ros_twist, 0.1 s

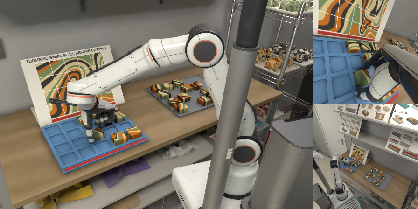R 413 436 41, 0 0 -100, 88 -47 0, 49, tips 21 18 177, 21 115 178, 9 63 94, -14 59 84, -31 58 76. Base. Camera -507 507 724, 80 -29 -52, -32 -95 4

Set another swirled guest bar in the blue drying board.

twist: {linear: {x: 0.029, y: -0.059, z: 0.114}, angular: {x: -0.01, y: 0.00, z: 0.18}}
gripper: {position: 0.053}
thumb: {thumb_x: 0.000, thumb_y: -0.014, thumb_z: 0.000}
index: {index_x: 0.000, index_y: 0.000, index_z: 0.000}
middle: {middle_x: 0.000, middle_y: -0.005, middle_z: 0.030}
ring: {ring_x: 0.000, ring_y: -0.006, ring_z: 0.016}
little: {little_x: -0.005, little_y: -0.008, little_z: 0.010}
cmd_vel: {linear: {x: 0.000, y: 0.000}, angular: {z: 0.00}}
